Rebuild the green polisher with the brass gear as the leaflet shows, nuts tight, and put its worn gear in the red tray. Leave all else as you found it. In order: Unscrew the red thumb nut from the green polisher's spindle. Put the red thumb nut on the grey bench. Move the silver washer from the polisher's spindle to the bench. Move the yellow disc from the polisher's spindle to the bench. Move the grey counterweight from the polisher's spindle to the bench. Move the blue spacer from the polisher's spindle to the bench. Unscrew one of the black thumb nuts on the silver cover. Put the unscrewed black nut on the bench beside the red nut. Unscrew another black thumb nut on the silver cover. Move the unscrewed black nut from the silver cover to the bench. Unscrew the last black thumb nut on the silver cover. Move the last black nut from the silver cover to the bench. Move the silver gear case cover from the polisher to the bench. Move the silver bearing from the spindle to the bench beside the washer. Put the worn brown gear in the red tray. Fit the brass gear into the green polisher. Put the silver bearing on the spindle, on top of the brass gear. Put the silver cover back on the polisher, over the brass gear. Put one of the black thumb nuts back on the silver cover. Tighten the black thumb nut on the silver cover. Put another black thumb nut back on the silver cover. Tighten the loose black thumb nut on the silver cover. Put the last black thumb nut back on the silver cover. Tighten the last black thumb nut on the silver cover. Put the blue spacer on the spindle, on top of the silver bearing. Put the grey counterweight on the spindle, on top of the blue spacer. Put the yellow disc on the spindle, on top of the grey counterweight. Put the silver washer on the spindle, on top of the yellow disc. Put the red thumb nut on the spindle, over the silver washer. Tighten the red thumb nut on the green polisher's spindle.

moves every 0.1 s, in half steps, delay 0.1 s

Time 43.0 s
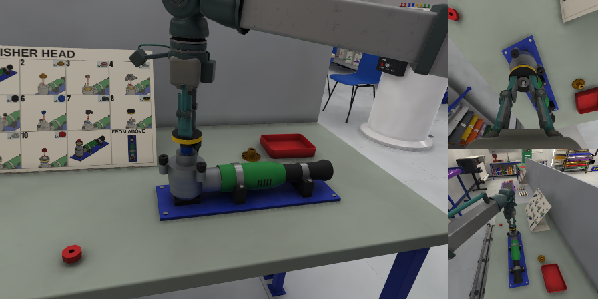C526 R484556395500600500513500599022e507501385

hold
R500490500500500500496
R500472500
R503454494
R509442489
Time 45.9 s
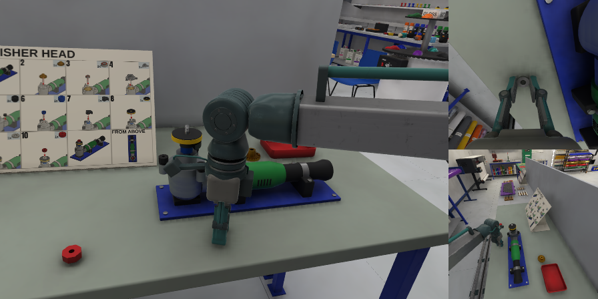C526 R503596368500600500513500599029e527537360

R500502500
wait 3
R500480500
R500456500500500500537
R500418500
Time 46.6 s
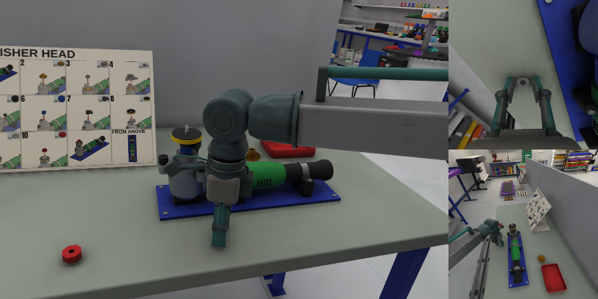C526 R503596368500600500513500599035e527537360

R501390499
R500372500
R499366504
R493364513
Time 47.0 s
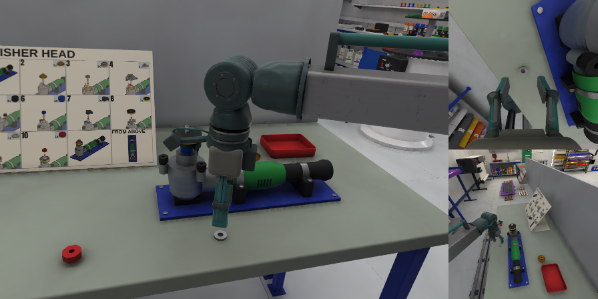C526 R503578368500600500513500599067e527519360

R484366524
R471376539
R458390557
R444412577
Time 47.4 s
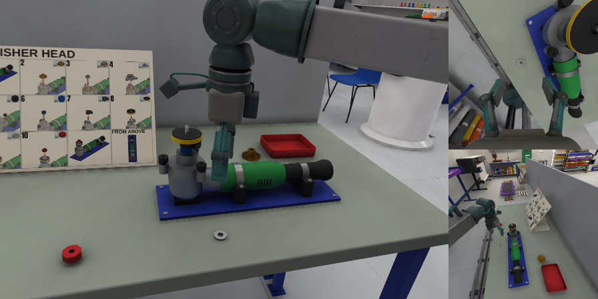C526 R501560371500600500513500599072e525505363

R433434592
R428458601
R429482599
R444514577
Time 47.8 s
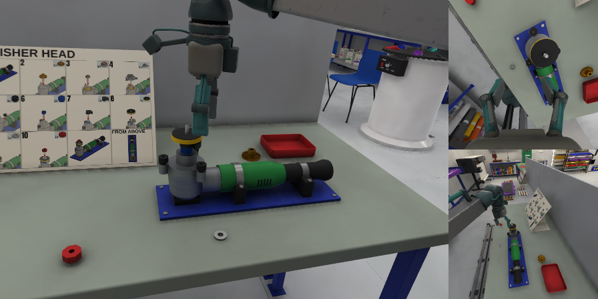C526 R492547384500600500513500599072e515494375

R462544553
R481560527
R493562510
R497552503
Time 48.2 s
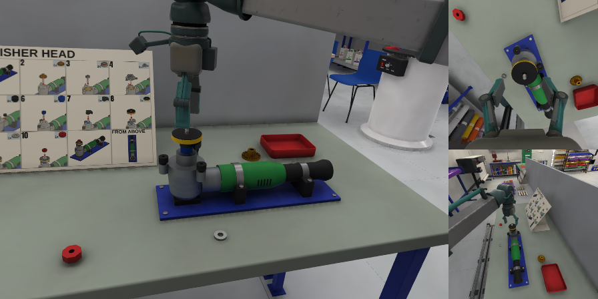C526 R484553395500600500513500599072e507500385

R500540500
R500526500
hold
hold
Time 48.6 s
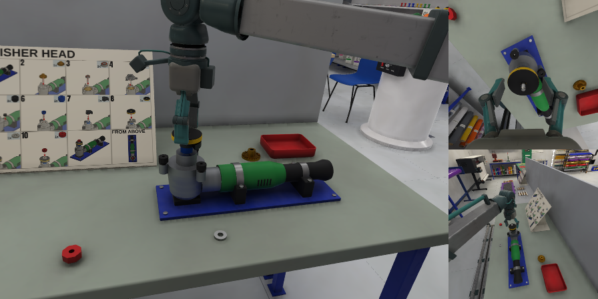C526 R484559395500600500513500599072e507504385

hold
hold
R500500500500500500481
hold
hold
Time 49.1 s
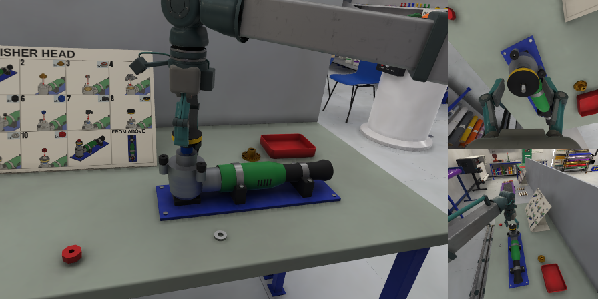C526 R484560395500600500513500599070e507504385

hold
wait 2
R500488500500500500497
R500470500
R500448500
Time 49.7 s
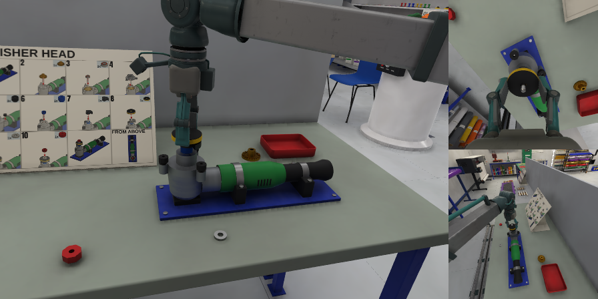C526 R484559395500600500513500599055e507504385

R500432503
R505432520
R515446550
R524464585
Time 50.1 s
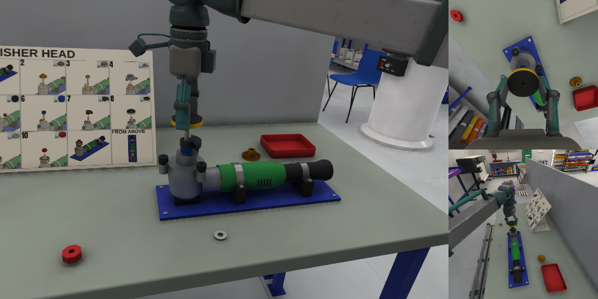C526 R484550395500600500513500599055e507496385

R531482615
R536492632
R537498642
R539500644
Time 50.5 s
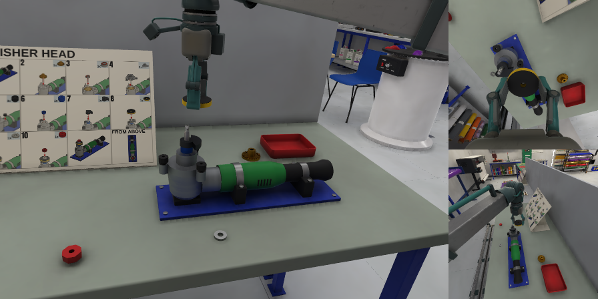C526 R488546411500600500513500599055e510492399

R539500644
R539500644
R540500645
R539506644
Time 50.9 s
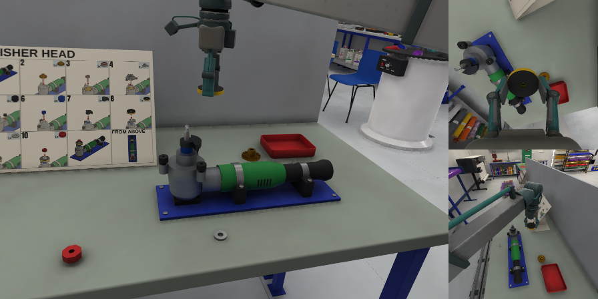C526 R494546434500600500513500599055e515492420

R540514642
R537530636
R536552629
R529578614
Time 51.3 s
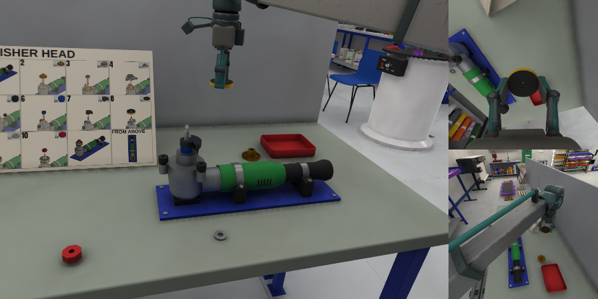C526 R501549459500600500513500599055e521495446

R524602594
R519622568
R512634544
R508642523
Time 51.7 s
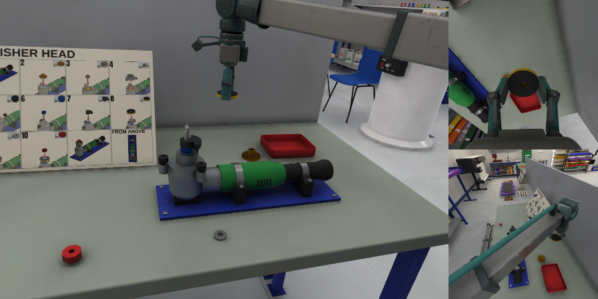C526 R505565474500600500513500599055e523511457

R504642510
R501628504
R500606500
R500580500
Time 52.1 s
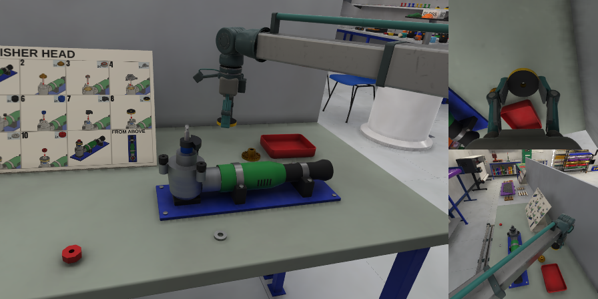C526 R505584476500600500513500599055e524526459

R500558500
R501538499
R500520500
hold
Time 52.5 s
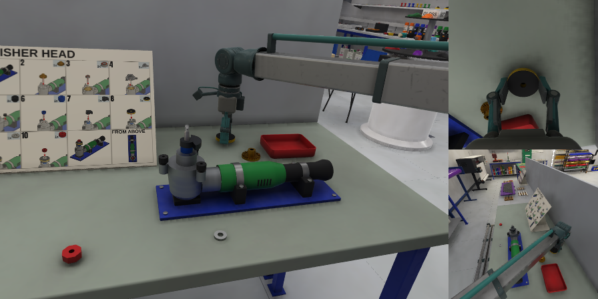C526 R505596476500600500513500599055e524537459

hold
R500504500500500500517
hold
hold
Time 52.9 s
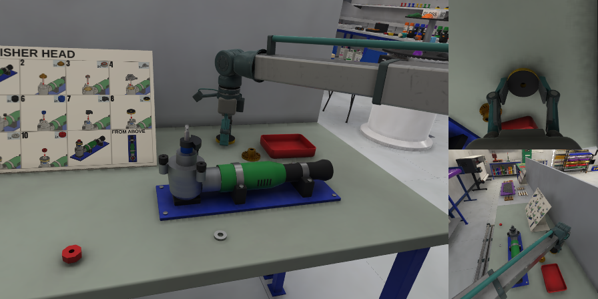C526 R505596476500600500513500599056e524537459

hold
R500498500
hold
hold
hold
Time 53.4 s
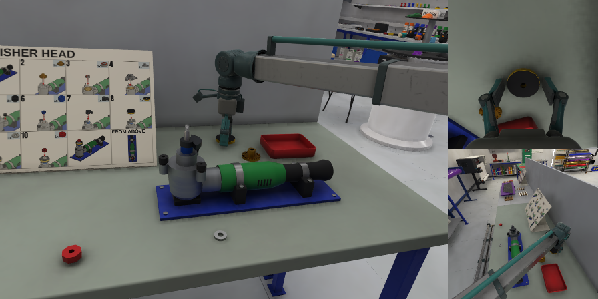C526 R505597476500600500513500599072e524538459

R500476500
R500450500500500500483
R500412500
R501384499
R500368497
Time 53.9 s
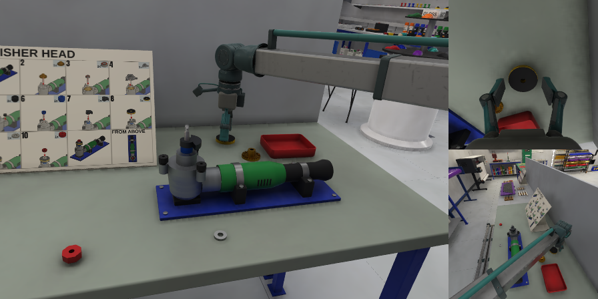C526 R505590476500600500513500599066e524532459

R499358493500502500500
R495360480500506500500
R491364464499510499500
R485376439499518499500
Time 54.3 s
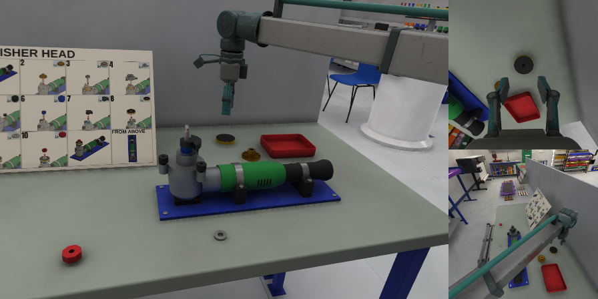C526 R505569475500600501514500599055e524512458

R479392418500524500500
R474418395500530500500
R468440378500534500500
R467466368500536500500
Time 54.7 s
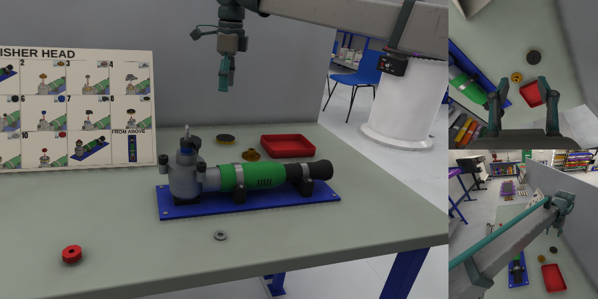C526 R502550463500600500525500597055e521496447

R464482362499538501500
R466492361499540501500
R466498361499540501500
R464500359499540499500
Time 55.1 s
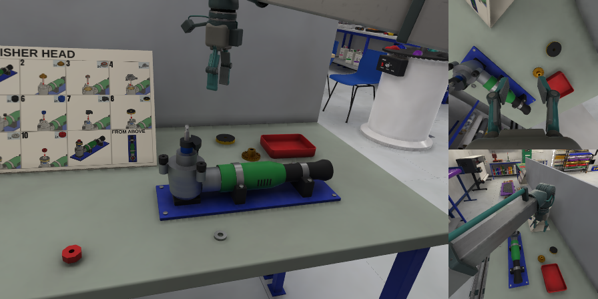C526 R497546442499600500545500590055e517492428

R464500359499540499500
R464500359499540499500
R466500361500538500500
R467504365500538500500
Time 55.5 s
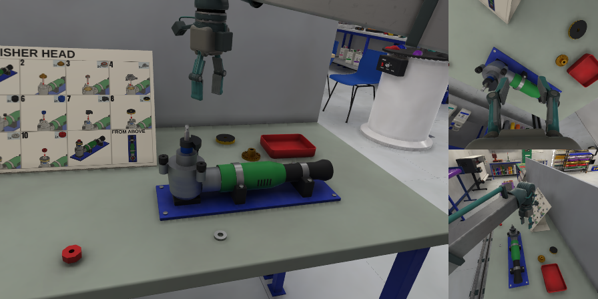C526 R491546420500600500563500577055e513492407

R468510375500534500500
R476530406499526501500
R484552440499516501500
R492562472
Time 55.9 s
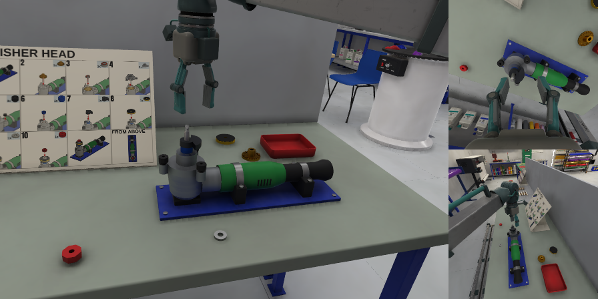C526 R486547400500600501577500564055e509493389

R497556489500504500500
R499536496
hold
hold
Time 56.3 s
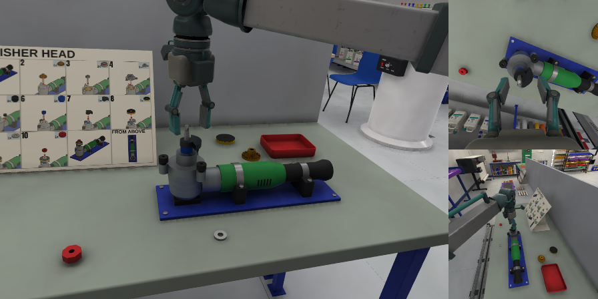C526 R485556396500600500579500561055e508501386

hold
hold
R501512501
R501524501
R501532501
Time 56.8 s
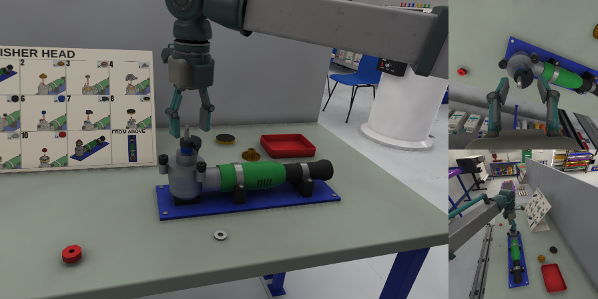C526 R485557396500600500579500561055e508502386

R499532501
R500522500
hold
hold
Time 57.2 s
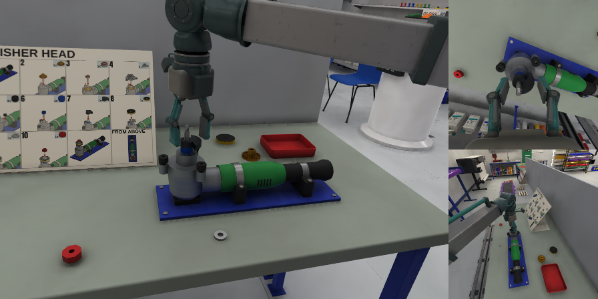C526 R485562396500600500579500561055e508507386

R500502500
hold
hold
R500500500500500500483
hold
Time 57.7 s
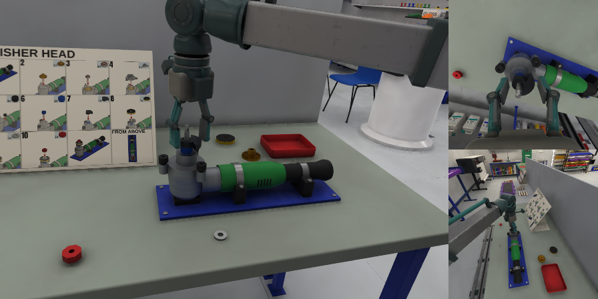C526 R485563396500600500579500561055e508507386

hold
hold
hold
hold
R500490500500500500496
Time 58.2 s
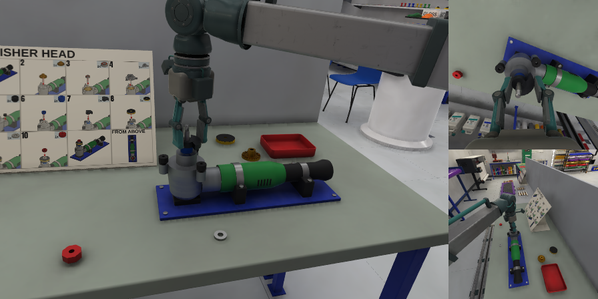C526 R485563396500600500579500561041e508507386

R500470500
R500450500
R500434500
R496428499
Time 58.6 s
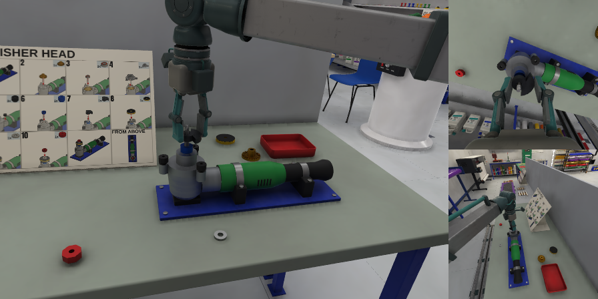C526 R485558396500600500579500561041e508504386

R487428496
R465442487
R431462475
R403490463
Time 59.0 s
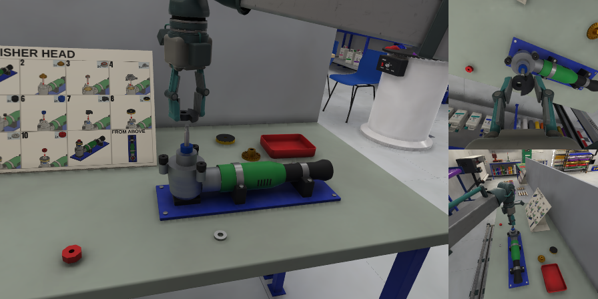C526 R482547395500600500579500561041e506494385

R383516454
R382542456
R390564459
R406586466
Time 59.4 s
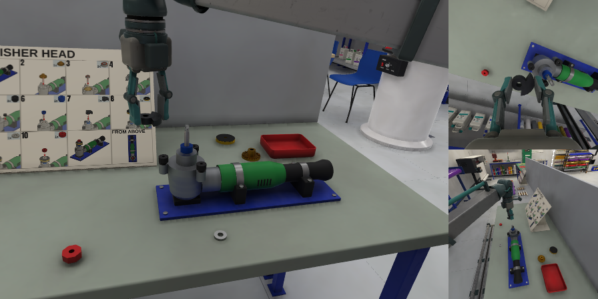C526 R465550388500600500579499561041e490495380

R427608473
R449624479
R469632488499500501500
R486634494
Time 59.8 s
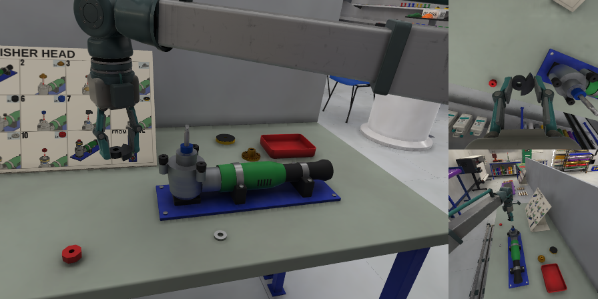C526 R453567384500600500579499561041e478508376

R494632497
R499616499
R500594500
R500572500
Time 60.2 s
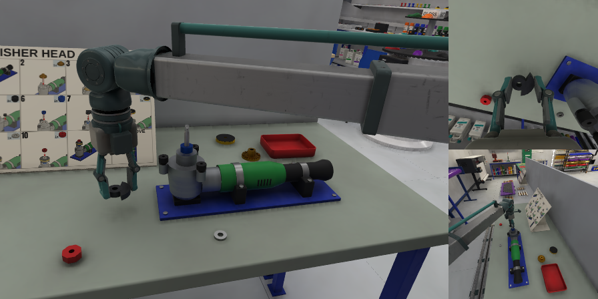C526 R452589384500600500579500561041e476531376

R500550500
R500534500
R500518500
hold
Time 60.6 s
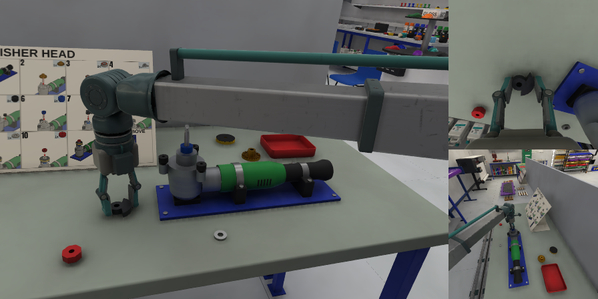C526 R452596384500600500579500561041e476536376

hold
R500502500500500500514
hold
hold
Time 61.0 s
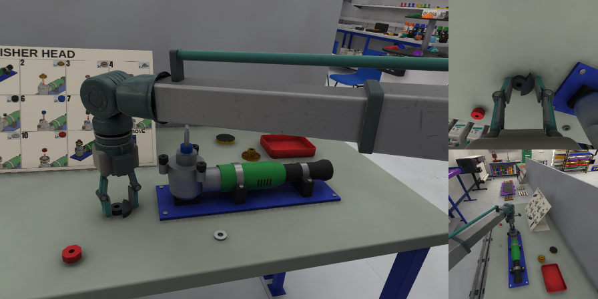C526 R452596384500600500579500561043e476537376

hold
hold
hold
R500478500
R500454500500500500481
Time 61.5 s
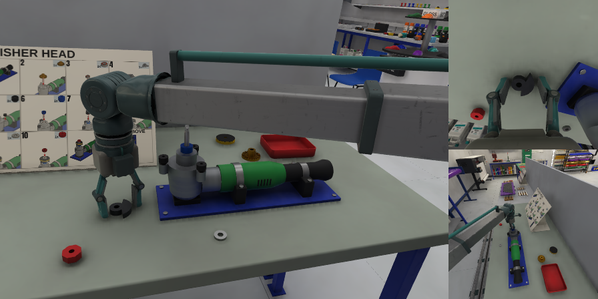C526 R452596384500600500579500561055e476537376

R500418500
R501392499
R503376500
R504366501
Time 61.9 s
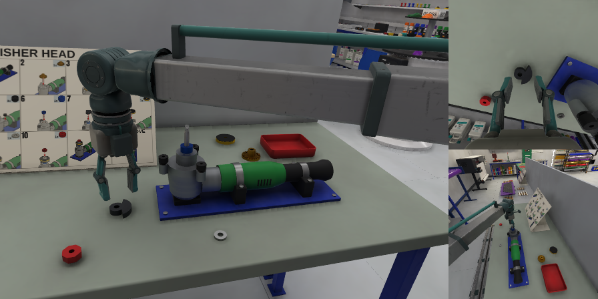C526 R452584384500600500579500561037e476528376

R514366506
R525368509
R546378516
R567390524
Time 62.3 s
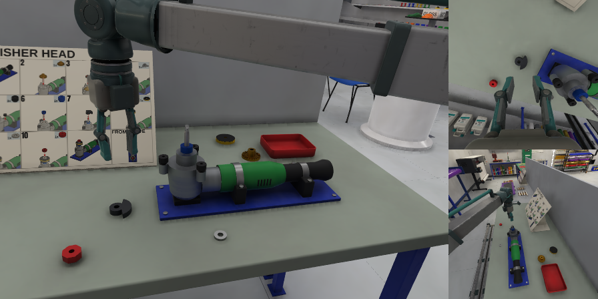C526 R454562384500600500579500561036e478509376

R589410531
R605432537
R614456540
R614478540
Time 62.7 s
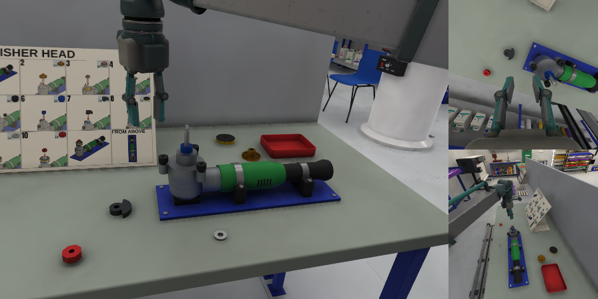C526 R468548389500600500579500561036e489495380

R593510533
R566540522
R535566513
R515578507
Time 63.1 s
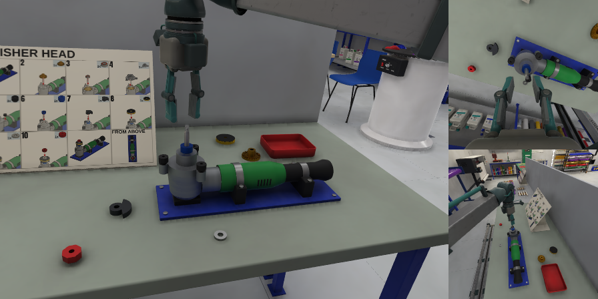C526 R483551395500600500579500561036e506497385

R506574503
R501566501
R500552500
R500540500
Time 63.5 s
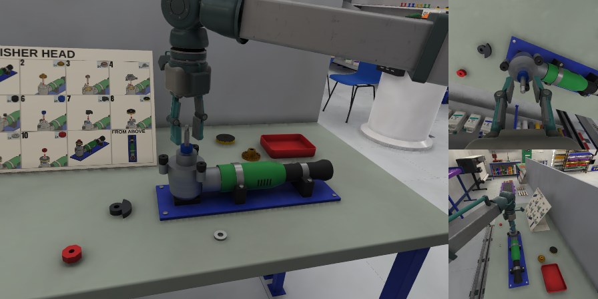C526 R484561395500600500579500561036e507505385

R500526500
hold
hold
hold
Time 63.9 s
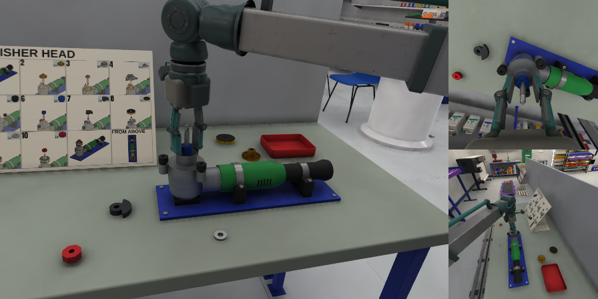C526 R484566395500600500579500561036e507510385

hold
R499500499500500500484
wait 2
R500500500
hold
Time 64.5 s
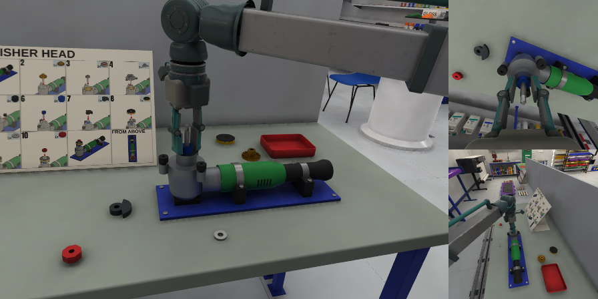C526 R484566395500600500579500561023e507510385

hold
R500490500500500500497
R500472500
R500452500500500500497
R500436500500500500497
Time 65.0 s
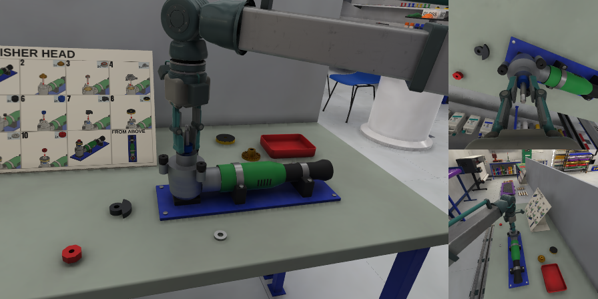C526 R484564395500600500579500561022e507509385

R500430500500500500497
R500428500500500500497
R499428493500500500497
R493434479
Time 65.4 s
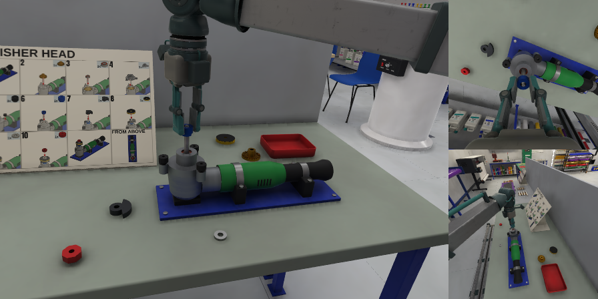C526 R484554395500600500579500561022e507499385

R481450454500500500497
R467472423500500500497
R457500397500500500497
R451522386500500500497
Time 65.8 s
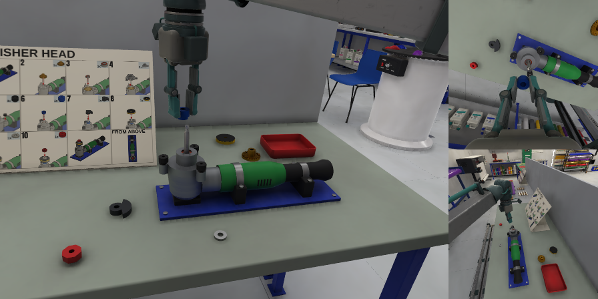C526 R481545389500600500579500561022e504491380

R451546386
R455570396
R463592413
R471610433
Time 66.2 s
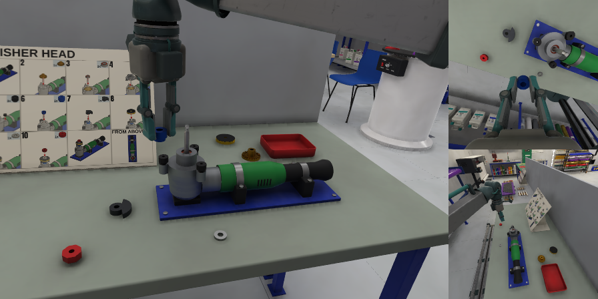C526 R474551372500600500579500561022e498496364

R481624454
R491630473
R496632487
R500628494
